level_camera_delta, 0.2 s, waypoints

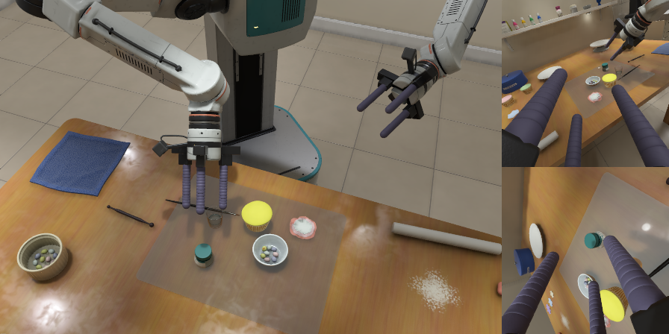R -93 697 495, -2 69 -72, -86 36 37, 72. L 280 607 668, -71 14 -69, -69 3 72, 73. Camera 815, 0 76 65, 100 -1 0

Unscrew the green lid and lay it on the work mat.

R498507496500497500500 L475509483507497503500
